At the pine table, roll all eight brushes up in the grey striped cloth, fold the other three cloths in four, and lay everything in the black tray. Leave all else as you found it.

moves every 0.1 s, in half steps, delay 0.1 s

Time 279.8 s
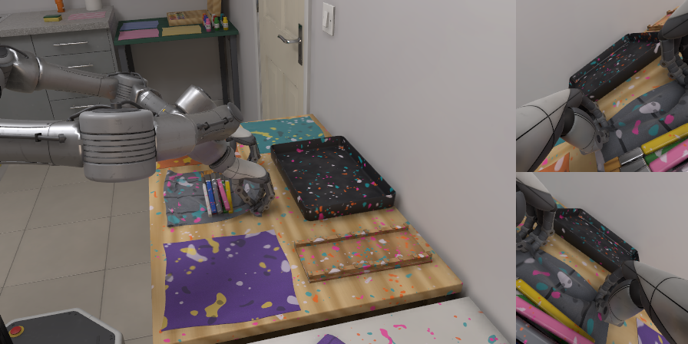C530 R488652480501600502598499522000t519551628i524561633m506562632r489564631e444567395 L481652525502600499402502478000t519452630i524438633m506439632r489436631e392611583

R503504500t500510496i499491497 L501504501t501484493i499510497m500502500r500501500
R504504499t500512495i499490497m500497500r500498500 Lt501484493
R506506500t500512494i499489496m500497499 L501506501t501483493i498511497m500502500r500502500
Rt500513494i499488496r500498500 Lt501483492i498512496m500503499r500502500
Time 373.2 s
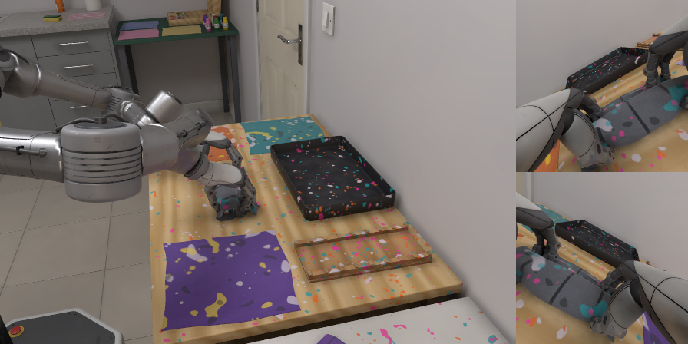C530 R475650479502599517597494522044t514521634i525579636m507582635r489575631e441568384 L466651515509599487402506479051t513482634i525417635m507413635r489415631e383623585

R497500500t501510499i500494499 L499502501t500492499
R497496500t501512498i500493499m499496500 L499500501t500492499
R497494500t501512498m499495500r500499500 L497498500t500492499
R497492500t501512498i499493499 L497494500t501491499i499503500m499504500
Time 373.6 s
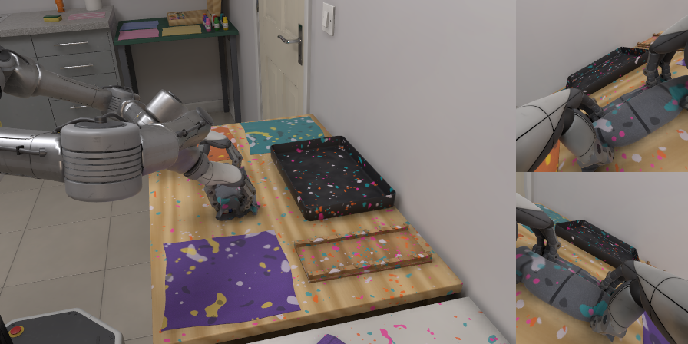C530 R475650479502599517597494522042t514522634i525578635m507582635r489575631e441568384 L466651515509599487402506479050t513482634i525417635m507414635r489415631e383623585

R497490500t500507499i499495499r500498500 L497492500t501490499i499504500m499505500
R497486500499500501500t500506499 L497488500500498503500t500491499e507486502
R497484500498500504500t500507499i500494499m500497499 L497484500498500504500t500494500m500505500
R497482500498500507500t501509499m500497499 L497480500497500508500t500495499i500503499m500505499r500501500
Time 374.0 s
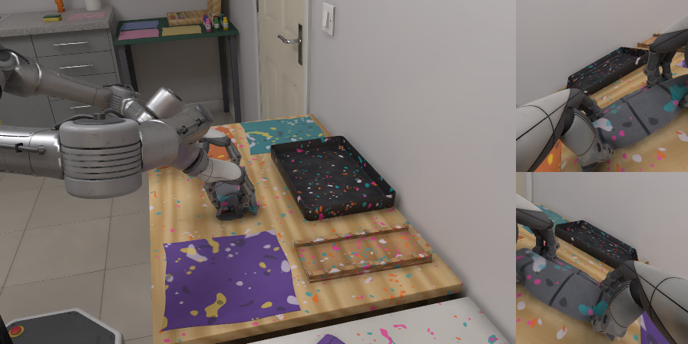C530 R474648479501599516597495522039t514524634i525578635m506579635r489573631e441566384 L466649515508599486403504478041t514476634i524420635m506417635r489416631e384622586

R494480500497500508500t501510498i499493499m500497499r500499500 L496478498496500510500t500494499i500505499m500504499
R494478500497500508500t501512498i499492499 L496478498497500508500t500492498i500506499m500504499
R494478500498500510500t501512498m500497500 L494478500498500510500t500491499r500501500
R497484500500500508500t501511498r500499500 L496484498498500507500t500491499
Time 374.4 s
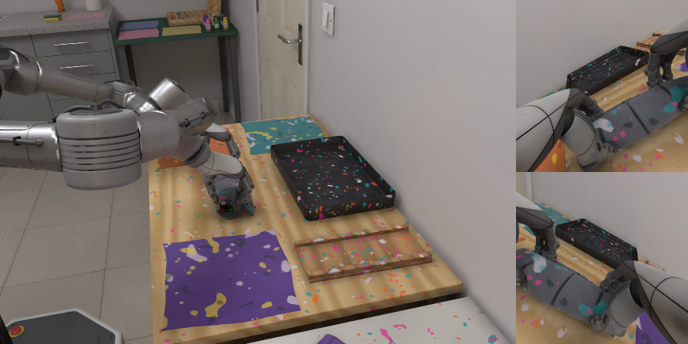C530 R474644479495599514598502522037t514525634i525578636m506578635r489573631e441563384 L465645515501599484402498478038t515474633i525421635m506420635r489417631e386618586

R497488500498500507500t501511498i499491498m500496499 L497488500500500506500t500491499i500506500m500503500r500501500
Rt501512498 L497492500500500503500t500491498i500507499m500504499r500501500
Rt501512498r500499500 Lt500491498
Rt501512498 Lt500491498m500504499r500501500
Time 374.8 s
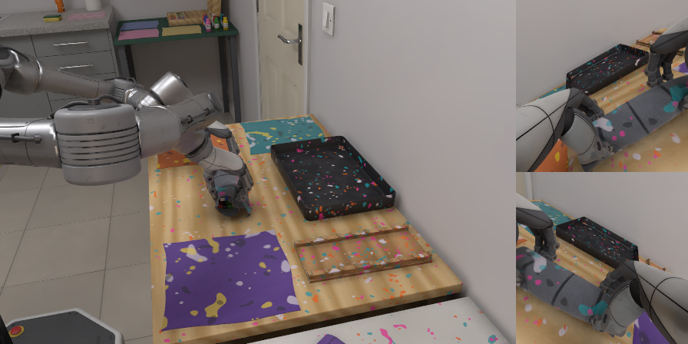C530 R473642479491599514598506521037t514524634i525577636m506578635r489572631e441562385 L465643515498599483403494478037t515474634i525421635m506421635r489418631e387616586

Rt501512497 Lt501490498i499507499m500504500r500501500
Rt501512497 Lt501490498
Rt501512498 Lt501490498r500501500
Rt501512498 Lt500491498
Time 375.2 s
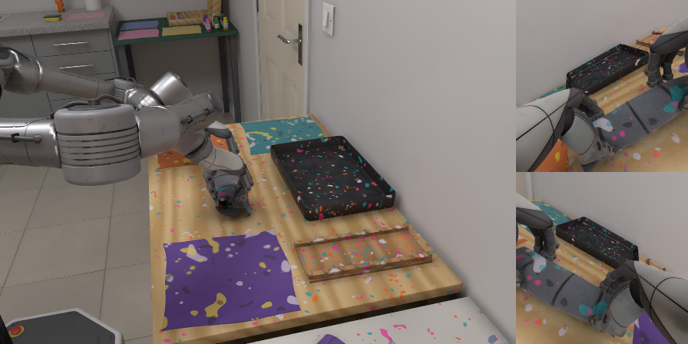C530 R473642479491599514598506521037t514524634i525577636m506578635r489572632e441562385 L465643515498599483403494478037t514474634i524421635m506421636r489419631e387616586

Rt501512498 Lt500495499i500505499m500503499
Rt501512498 Lt500496499i500504499
Rt501512498 Lt500496499
Rt501512498 Lt500495499
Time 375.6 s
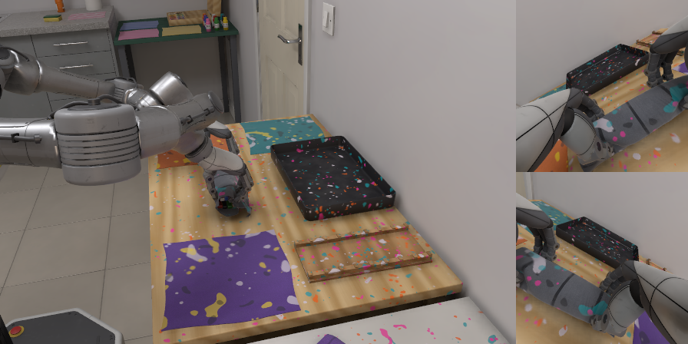C530 R473642479491599514598506521037t514524634i525577636m506578635r489572632e441562385 L465643515498599483403494478037t514476634i525422635m506422635r489419631e387616586

Rt501512498
R497496500t501512498 L497498500499500501500
R496494498498498504500t501512498 L496494498497500506500
R493490498497498511500t501512498 L493488498497500511500
R490486498497500517500t501512498 L492484497497500517500i500503500
